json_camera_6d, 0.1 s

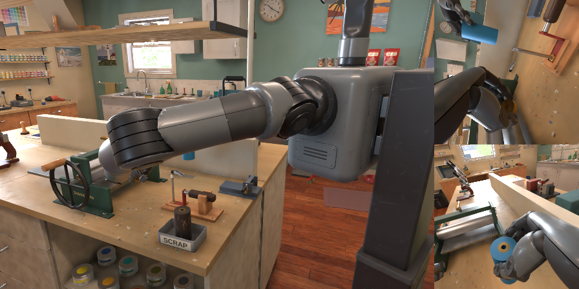R -113 -29 1071, -60 79 -8, -45 -26 85, 43, tips 16 15 124, 26 74 125, 6 75 125, -14 43 56. L -283 113 959, -47 65 60, -50 36 -79, 23, tips 17 -25 124, 25 -65 125, 6 -65 124, -14 -43 56. Base. Camera 529, -1 -96 -29
{"right": {"position": [-0.113, -0.029, 1.071], "rotation": [-0.657, -0.552, -0.514, -0.453, -0.256, 0.854], "gripper": 0.043, "thumb": [0.016, 0.015, 0.124], "index": [0.026, 0.074, 0.125], "middle": [0.006, 0.075, 0.125], "ring": [-0.014, 0.043, 0.056]}, "left": {"position": [-0.283, 0.113, 0.959], "rotation": [0.725, 0.670, -0.159, -0.504, 0.359, -0.785], "gripper": 0.023, "thumb": [0.017, -0.025, 0.124], "index": [0.025, -0.065, 0.125], "middle": [0.006, -0.065, 0.124], "ring": [-0.014, -0.043, 0.056]}, "base": [0.000, 0.000, 0.000]}

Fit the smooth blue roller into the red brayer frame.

{"right": {"position": [-0.136, -0.020, 1.027], "rotation": [-0.629, -0.535, -0.564, -0.522, -0.247, 0.816], "gripper": 0.027, "thumb": [0.018, 0.034, 0.121], "index": [0.025, 0.066, 0.123], "middle": [0.006, 0.065, 0.122], "ring": [-0.013, 0.043, 0.056]}, "left": {"position": [-0.283, 0.113, 0.958], "rotation": [0.725, 0.671, -0.159, -0.505, 0.359, -0.785], "gripper": 0.008, "thumb": [0.019, -0.043, 0.119], "index": [0.024, -0.055, 0.122], "middle": [0.006, -0.058, 0.122], "ring": [-0.013, -0.043, 0.056]}, "base": [0.000, 0.000, 0.000]}
